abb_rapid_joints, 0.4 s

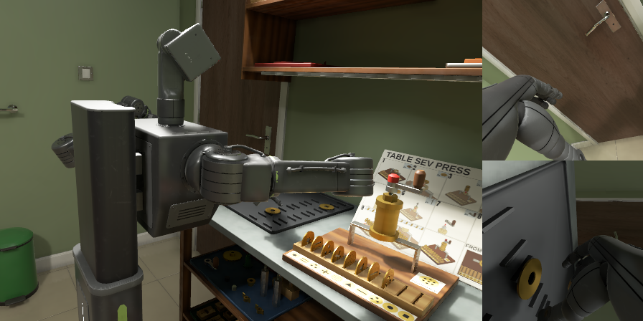R joints 89 23 -106 119 23 -54 24, 480 68 896, 70 -6 -71, 9 100 1, 41, tips 12 2 105, 12 76 105, 5 36 63, -8 34 55, -18 33 50. L joints 115 130 -84 117 77 -63 10, 293 609 1053, 31 14 -94, -85 -40 -34, 81, tips 13 10 103, 18 -89 104, 3 -90 105, -11 -90 102, -24 -88 86. Torso joints 657. Base. Camera -286 -712 1304, 60 76 -24, 80 -60 6
T_ROB_R: MoveAbsJ [88.6,23.0,-105.8,119.2,23.1,-54.0,23.5], vmax, fine, tool0;
T_ROB_R: g_MoveTo 41.2;
T_ROB_R: Set_thumb [12.4,2.5,104.7];
T_ROB_R: Set_index [12.3,76.2,105.5];
T_ROB_R: Set_middle [5.5,36.3,62.6];
T_ROB_R: Set_ring [-8.4,33.9,55.4];
T_ROB_R: Set_little [-17.6,33.3,49.9];
T_ROB_L: MoveAbsJ [114.8,130.0,-84.2,117.4,76.8,-63.1,10.3], vmax, fine, tool0;
T_ROB_L: g_MoveTo 80.6;
T_ROB_L: Set_thumb [12.6,10.4,103.3];
T_ROB_L: Set_index [17.7,-89.1,104.2];
T_ROB_L: Set_middle [3.3,-89.6,105.2];
T_ROB_L: Set_ring [-10.5,-90.1,102.1];
T_ROB_L: Set_little [-23.7,-87.9,85.7];
Set_torso [657.3];
Set_base [0.0,0.0,0.0];

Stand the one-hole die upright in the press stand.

T_ROB_R: MoveAbsJ [83.6,22.5,-107.2,116.8,17.3,-53.1,24.3], vmax, fine, tool0;
T_ROB_R: g_MoveTo 41.3;
T_ROB_R: Set_thumb [12.5,3.0,104.7];
T_ROB_R: Set_index [12.3,75.6,105.5];
T_ROB_R: Set_middle [5.0,36.3,62.4];
T_ROB_R: Set_ring [-8.6,34.0,55.7];
T_ROB_R: Set_little [-18.1,33.9,49.3];
